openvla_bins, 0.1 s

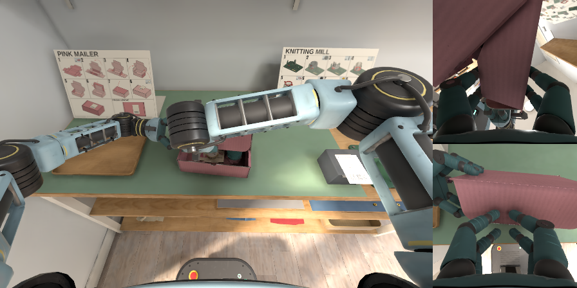R -45 1 498, 1 14 99, 100 2 -2, 13, tips 19 -16 132, 19 14 130, -19 15 131, -19 -15 131. L -106 -36 577, 99 14 -2, 14 -99 -1, 62, tips 18 40 131, 19 -39 131, -19 -39 131, -19 39 131. Base. Head 0 51. Camera 1371, 0 -63 -78

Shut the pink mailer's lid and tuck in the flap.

128 127 136 137 128 128 36 128 128 128 128 128 128 128 128 128 128 128 128 128 128 128 128 128 128 108 128 128 128 128 128 128 128 128 128 128 128 128 128 128 128 128 128
